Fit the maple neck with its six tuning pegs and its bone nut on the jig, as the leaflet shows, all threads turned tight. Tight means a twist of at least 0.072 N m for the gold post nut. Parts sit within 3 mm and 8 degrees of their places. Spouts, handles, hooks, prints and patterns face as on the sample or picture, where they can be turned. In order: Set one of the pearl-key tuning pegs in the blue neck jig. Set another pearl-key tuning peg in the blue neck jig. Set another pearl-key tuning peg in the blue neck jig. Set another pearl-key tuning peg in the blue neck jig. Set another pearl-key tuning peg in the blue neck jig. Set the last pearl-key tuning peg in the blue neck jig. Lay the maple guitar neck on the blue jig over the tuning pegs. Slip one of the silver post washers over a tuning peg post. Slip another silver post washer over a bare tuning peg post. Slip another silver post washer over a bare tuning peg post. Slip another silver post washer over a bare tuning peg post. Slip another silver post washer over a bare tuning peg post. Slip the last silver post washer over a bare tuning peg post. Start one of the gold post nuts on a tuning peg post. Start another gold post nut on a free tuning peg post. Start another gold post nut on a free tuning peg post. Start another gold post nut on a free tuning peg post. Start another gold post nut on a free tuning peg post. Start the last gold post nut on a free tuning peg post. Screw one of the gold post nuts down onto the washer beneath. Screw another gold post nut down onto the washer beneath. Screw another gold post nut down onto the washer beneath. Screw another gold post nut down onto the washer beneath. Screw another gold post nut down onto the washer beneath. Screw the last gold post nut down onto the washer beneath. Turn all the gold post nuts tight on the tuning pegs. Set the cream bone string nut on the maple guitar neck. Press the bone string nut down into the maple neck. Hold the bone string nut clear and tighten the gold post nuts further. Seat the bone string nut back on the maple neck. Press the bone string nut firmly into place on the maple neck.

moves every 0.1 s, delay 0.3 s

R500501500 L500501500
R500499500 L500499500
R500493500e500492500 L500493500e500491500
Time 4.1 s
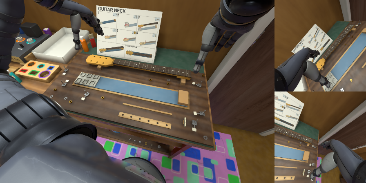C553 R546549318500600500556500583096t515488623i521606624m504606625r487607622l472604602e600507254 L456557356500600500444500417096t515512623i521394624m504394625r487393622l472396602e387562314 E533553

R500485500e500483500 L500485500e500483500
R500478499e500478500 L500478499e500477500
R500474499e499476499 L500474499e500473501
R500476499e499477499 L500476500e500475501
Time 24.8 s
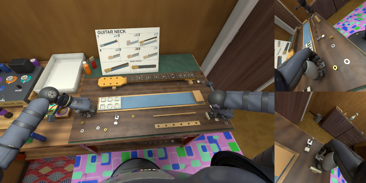C553 R611652321500600501600500501016t515525624i515569625m506544575r490541566l479539560e630556276 L432652325500600501401500487017t515476624i515431625m506456575r490460566l479461560e385605250 E491554

R500504500t501500500 L500506500t501499500
R500502501 L500504500i500499501
R500500501i500499501 L500502500
R500498501t500504500i500497500 L500500499t500495500i500502500
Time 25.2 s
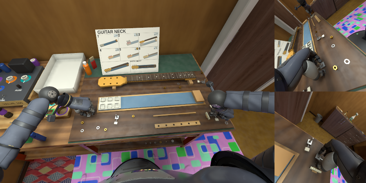C553 R611651321500600501600500501016t515525624i515569625m506544575r490541566l479539560e630555276 L432651324500600500401500487017t515476624i515432625m506456575r490460566l479461560e385605250 E491554

Rt500505500i500495500 Lt500495500i500505500
R500500500i501494500 Lt500495500
Rt500504500i500495500 L499501500t500496500i500505500
Rt500504500i501494500 Lt499496500i500505500
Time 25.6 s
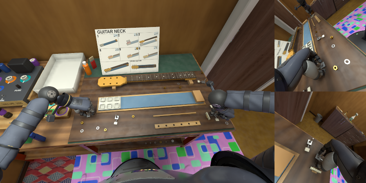C553 R611651320500600500600500501012t515528624i515566625m506544575r490541566l479539560e631555274 L432651323500600500401500487012t515472624i515434625m506456575r490460566l479461560e385605249 E491554

Rt500499500i500498500 L500501500t499500500i500502500
Rt500504499i501494498m500500499r500500499l500500499 Lt500495498i501506498m500500499r500500499l500500499
Rt501510497i502489496m500500497r500500497l501500497 Lt502489497i502511496m500500497r500500497l500500497
Rt501515495i502486495 Lt502485495i502513495
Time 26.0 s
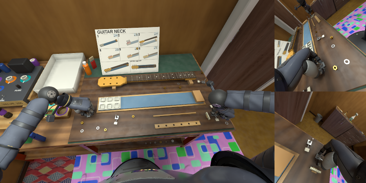C553 R611651320500600500600500501008t515530625i516562626m506544575r490541566l479539560e631555275 L431651323500600500401500487008t515470625i515437626m506456575r490460566l479461560e385605249 E491554

Ri501488496m500500497r500500497l501501497 Lm500500497r500500497l501500497
Ri501487496m500500497r500500497l501500497 Li502513496m500500497r500500497l501499498
Ri502487496m500500497l500500498 L500500500t501487496m500500497r500500497l501499498
R500497500500499500500m500500497r500500497l500500498 L500496500m500500497r500500497l500500498
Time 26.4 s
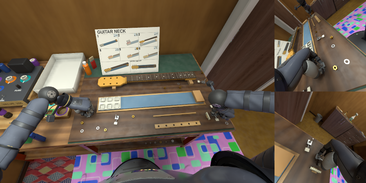C553 R611651320500600500600500501006t515531624i516560625m506544572r490540563l479539557e631555275 L431651323500600500401500487006t515468624i516439625m506456572r490460563l479461557e385605249 E491554

R498492500500498500500 L501490501
R494487501500493500500m500500497r500501497l500501498 L504484504m500500497r500499497l500500498
R488484502500487500500 L510481509
R480479503500479500500m500500497r499501498l500501498 L521484519500501500500m500500497l500499498
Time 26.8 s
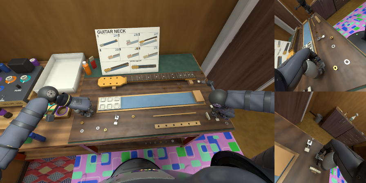C553 R611649320500600500600500503006t515531624i515561625m506544568r491540559l479540554e631555273 L432649323500600500401500487006t515468624i516439625m506456568r490460560l479460554e384604249 E491554

R473474505500472500500 L531490528500502500500
R466470507500464500500m500500497r499501499l500501499 L538495535500503500500m500500497r499499499l500499499
R461470507500459500500 L540499537500503500500
R459474507500457500500 L537500533500503500500
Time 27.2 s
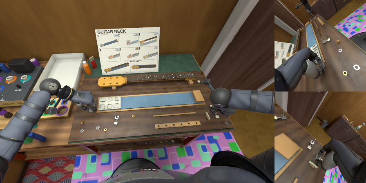C553 R603639322500600500595500532006t515531624i515561625m507544565r490541557l478541552e633553269 L440642331500600500401500489006t515468624i516439625m507456565r490459557l478459552e389605259 E491554

R459481507500457500500m500501499r500501499 L530500527501502500500m500499499r500498499
R459489507500457501500 L520501519501502500500
R458496507500456501500 L512501511
R459500507500456501500 L506501504
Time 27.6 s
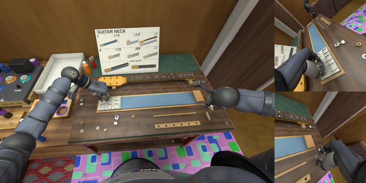C553 R586628325501600500559500581006t515531624i515561625m507544563r490542556l478542551e634551263 L456641345500600499400500493006t515468624i516439625m507456563r490458556l478459551e402605275 E491554

R459502507500456501500
R458502508500457501500 L500501500
R458502508500457501500e495499521
R459502508500456501500e492497527
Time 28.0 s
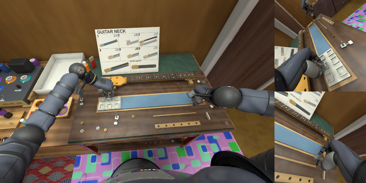C553 R566627329500600500489500599007t515531624i515561625m507545562r490543556l478542551e634551264 L459641348500600500400500494007t515468624i516439625m507455562r490457556l478459551e405604278 E491554

R459501508500456501500e488495533
R460501508500458501500e484495538
R462501508500460501500e480492542
R463502507500461500500
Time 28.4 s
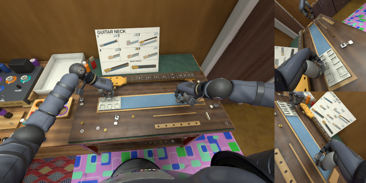C553 R548627333501600500432500573007t515531624i515561625m507545562r490543556l478542551e630551275 L459642348500600500400500494007t515468624i516439625m507455562r490457556l478459551e405604278 E491554

R464501507500462500500
R467501507500465500500
R471501505500470501500
R478501503500477501500
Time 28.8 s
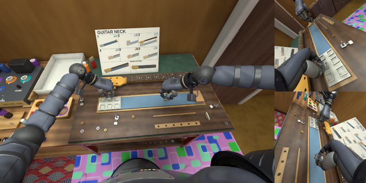C553 R533627336501600500403501525007t515531624i515561625m507545562r490543556l478542551e621548293 L459642348500600500400500494007t515468624i516439625m507455562r490457556l478459551e405604278 E491554

R486501502500485501500
R493500500500492501500
hold
R500501500
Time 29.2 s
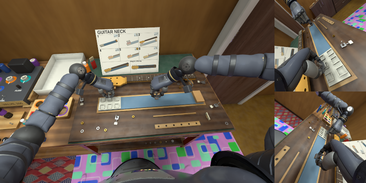C553 R525627338500600500400500496007t515531624i515561625m507545562r490543556l478542551e612551304 L459642348500600500400500494007t515468624i516439625m507455562r490457556l478459551e405604278 E491554

hold
Lt502487496
hold
L500502500
L500505500500499500500
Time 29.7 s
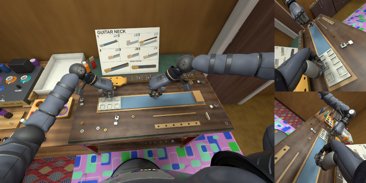C553 R524627338500600500400500494007t515531624i515561625m507545562r490543556l478542551e611551304 L459642348500600500400500494007t515468624i516439625m507455562r490457556l478459551e405604278 E491554

L500508501500498500500
L500509501500498500500
Rt502513497i502486495 L500508500
L500506498
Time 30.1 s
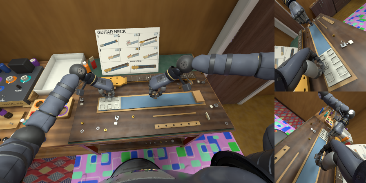C553 R524627338500600500400500494007t515531624i515561625m507545562r490543556l478542551e611551304 L459643348500600500400500493007t516468624i516439625m507455562r490457556l478459551e406605278 E491554

L500504498
hold
hold
Lt502488497
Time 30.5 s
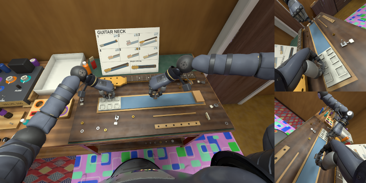C553 R524627338500600500400500494007t515531624i515561625m507545562r490543556l478542551e611551304 L459645348500600500400500492007t516468624i516439625m507455562r490457556l478459551e406605277 E491554

Lt501494498i501506498
Lt499500500i500499500
Lt500501500i500498500
Lt500502500i500497500
Lt500502500i500498500
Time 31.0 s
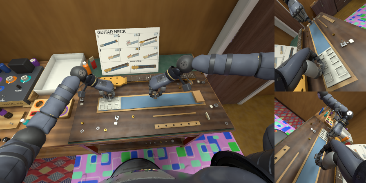C553 R524627338500600500400500494007t515531624i515561625m507545562r490543556l478542551e611551304 L459645348500600500400500492008t516469624i516439625m507455562r490457556l478459551e406606277 E491554

Lt500502500
hold
Li500499500
R497501500
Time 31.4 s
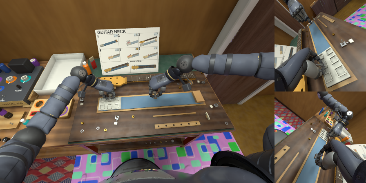C553 R524627338500600500400500494007t515531624i515561625m507545562r490543556l478542551e611551304 L459646348500600500400500492011t516471624i516435625m507455562r490457556l478459551e406606277 E491554

R492503501
R482505503 L500497500
R472508505e476498520 L499491500
R461511507e467499525 L498486500m500501502r500501502l500500502
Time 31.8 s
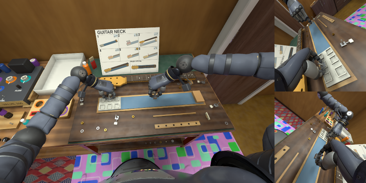C553 R522628338500600500400500494007t515531624i515561625m507545562r490543556l478542551e610551305 L459646348500600500400500492013t515472624i516434625m507455562r490457556l478459551e406606277 E491554

R452513509 L495484500t500501500i500499500m500501507r500503503
R447515508 L485485501500498500500t500503500i500497500m500501509r500503504l501502505
R446515508 L472489501500497500500m500500508r500501506l500501503
R446514509501500500500e448511520 L458494502500496500500l501502505
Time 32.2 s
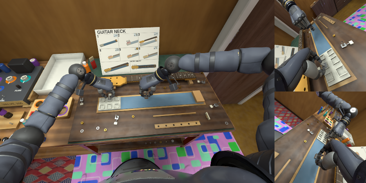C553 R507632341500600499400500494007t515531624i515561625m507545562r490543556l478542551e597552315 L458640348500600500400500492013t515472624i516434625m507456565r490458558l478459553e404604277 E491554

R446514509e448510516 L448498502500496500500r500501503
R451513508e452512511 L442500503500495500500m500500502r500500502
R458512506e460512506 L441501503500495500500r500500502l500500501
R470508505e471507503 L447503502500495500500
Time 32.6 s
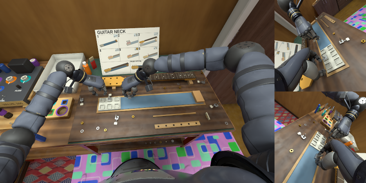C553 R484637345500600499400500494007t515531624i515561625m507545562r490543556l478542551e575557324 L442637349500600500401500486017t515475624i516431625m507456573r490460564l479461558e397601274 E491554

R482505503 L455505501500496500500
R491503502 L467507501500497500500
R497502501 L481509501
L492508501
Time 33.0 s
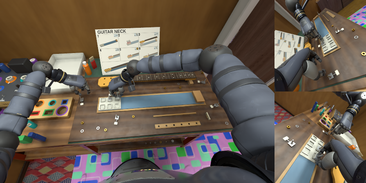C553 R470641348500600500400500494007t515531624i515561625m507545562r490543556l478542551e562561326 L419637350501600500402501479017t515475624i516431625m507456574r490460566l479461559e390597271 E491554

L498504500500500501500
hold
hold
hold
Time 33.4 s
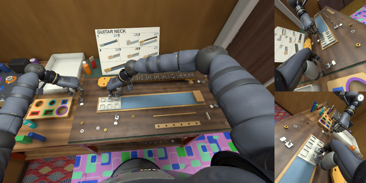C553 R469641348500600500400500494007t515531624i515561625m507545562r490543556l478542551e561561326 L413640351500600500402500478017t515475624i516431625m507456574r490460566l478461559e389596271 E491554

R500505500 L501507500
R501508501 L503513499
R501509501 L504521499
R500508500 L504524499
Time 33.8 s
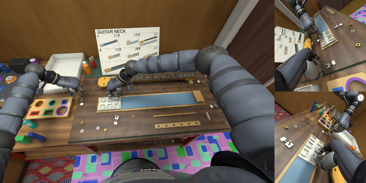C553 R469642348500600500400500494007t515531624i515561625m507545562r490543556l478542551e561562326 L414641351500600500402500478017t515475624i516431625m507456574r490460566l478461559e389597271 E491554

R500507499 L503521499
R500504499 L501515499t500497500i500503500
R500502499 L501508499500501500500t500496500i500504500
Li500504500
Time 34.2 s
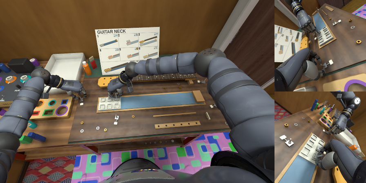C553 R469645348500600500400500494007t515531624i515561625m507545562r490543556l478542551e560564326 L415649350500600500402500478017t515475624i516431625m507456574r490460566l478461559e391599270 E491554

L500501500500500500500t500497500i500504500
Lt500497500i500504500
Lt500497500i500505500
Lt499497500i500505500
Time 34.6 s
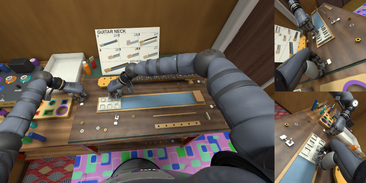C553 R469645348500600500400500494007t515531624i515560625m507545562r490543556l478542551e560564326 L415651350500600500402500479011t515471624i516435625m507456574r490460566l478461559e392600270 E491554

Lt500499500i500503499
Lt500493498i501508497m500500498r500500499l500499499
Lt501487496i502513495m500500497r500500497l501500497
Lt501486496i502513496m500500497l501499497
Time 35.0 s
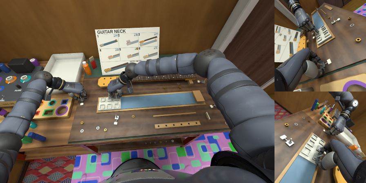C553 R469645348500600500400500494007t515531624i515560625m507545562r490543556l478542551e560564326 L415651350500600500402500479008t515470624i515438626m507456574r490460566l478461559e392600270 E491554

Rt501511497i502490497 Lt501486496i502513496m500500497r500500497
Rt500504499i500497499 Lm500500497r500500497l501499498
Rt500499500i500501500 Lm500500497l500500498
Rt500498500i500502500 Lm500500497r500500497l500500498
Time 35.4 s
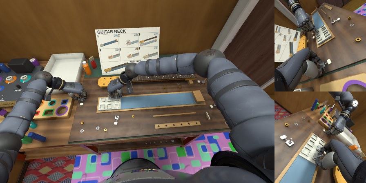C553 R469645348500600500400500494007t515531624i516561625m507545562r490543556l478542551e560564326 L415651350500600500402500479007t515469624i515439625m507456571r490460563l479460556e392600270 E491554

Rt500497500i500503500
Rt500497500 Lm500500497r500499497l500499498
Rt500498500i499503500m500500501r500500501l500500501
Ri500502500m500499505r500500503 Lm500500497l500499498
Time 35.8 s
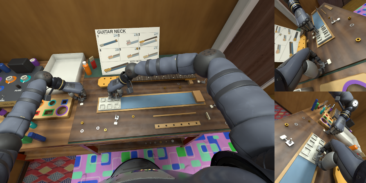C553 R469645348500600500400500494012t515528624i515564625m507545562r490543556l478542551e560564326 L415651350500600500402500479007t515469624i515439625m507456567r490460559l479460554e392600270 E491554

Rm500499504r500499504l501498505 Lr500499499
Rm500499507r500498507l500499503 L500497500
R500499499l501497504 L502492499m500499499r499499499
R500494499r500500503l501498503 L508487497500501500500
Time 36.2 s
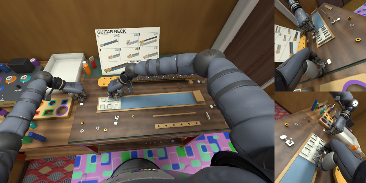C553 R469645348500600500400500494014t515527624i515566625m507544566r490542559l478541553e560564326 L415651350500600500402500479007t515469624i515439625m507456564r490459557l478459552e392600270 E491554

R501489500m500500502r500500502l501499504 L517484493500502500500
R504484500500501500500m500500502r500500502l500500502 L529484488500504500500r500499499
R508483499500502500500t500498500i500502500m500500502e509483502 L539486483500505500500
R520487498500505500500m499500502l500501501e520479500 L547492480500506500500
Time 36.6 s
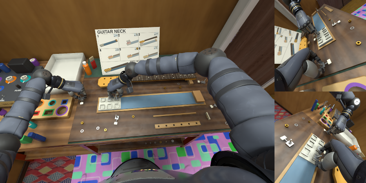C553 R470641348500600500400500494013t515526624i515566625m507543571r490541565l479538559e561562326 L420645348500600500402500481007t515469624i515439625m507455563r490458556l478459551e391600269 E491554

R534492498500509500500m499500502e533479497 L550496479500506500500
R549496497500512500500e543477493 L546499481500506500500
R559500496499515500500m500500501e547476490 L539501484499505500500
R565503496499516499500i500490499e550479484 L527501489499503499500
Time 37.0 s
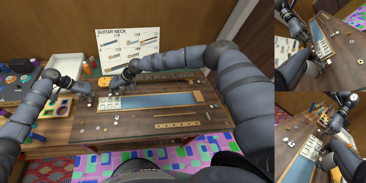C553 R478636347500600501400500502017t515525624i515571626m506543573r490541566l478539560e570554326 L437642340500600501401500488007t515469624i515439625m507455563r490457556l478459551e393603266 E491554

R562502496499516500500i500498500e551491479 L517501493500502499500
R560501496500516500500e558503471 L506500497
R560501495500516499500e557508466
R561501496500516499500e552503463
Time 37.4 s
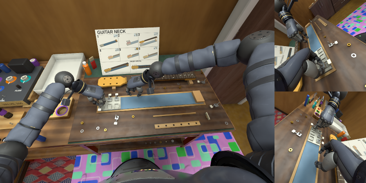C553 R503636345499600500403499524016t515525624i515569626m506543574r490541566l478539560e590546319 L449641335500600500400500493007t515469624i515439625m507455563r490457556l478459551e395606265 E491554

R562501496499516500500
R561501496499516500500
R560501496500516499500e539507451 L500501500
R561502496500516499500
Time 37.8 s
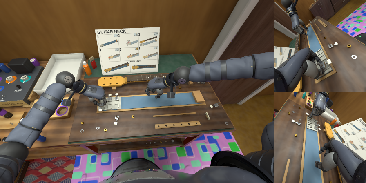C553 R529636343499600500412499547017t515524624i515569626m506543574r490541566l478539560e613549302 L450642335500600500400500494007t515469624i515439625m507455563r490457556l478459551e395606265 E491554

R562502496500516499500
R561501496500516500500
R561501496500516500500
R561501496500516500500
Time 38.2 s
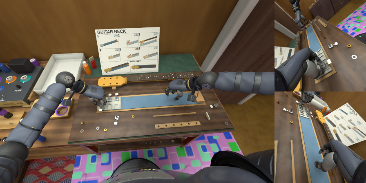C553 R556636341500600500425500567017t515524624i515569626m506543574r490541566l478539560e628551280 L450642335500600500400500494007t515469624i515439625m507455563r490457556l478459551e395606265 E491554

R561501496499516500500
R561501496499516499500
R561501496500516499500
R561501496500516500500e502503466
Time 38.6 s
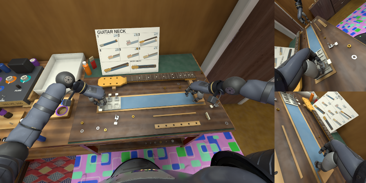C553 R582636339499600500444500583017t515524624i515569626m506543574r490541566l478539560e635551260 L450642335500600500400500494007t515469624i515439625m507455563r490457556l478459551e395606265 E491554

R559502496500516500500
R551504497500514500500
R542507497500511499500
R527509499500507499500
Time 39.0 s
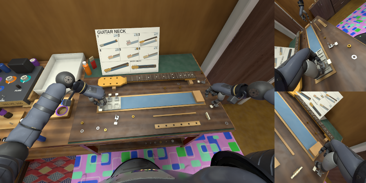C553 R608636337499600500465500594017t515524624i515569626m506543574r490541566l478539560e636552246 L450642335500600500400500494007t515469624i515439625m507455563r490457556l478459551e395606265 E491554

R514510499500504499500
R506507500
hold
hold
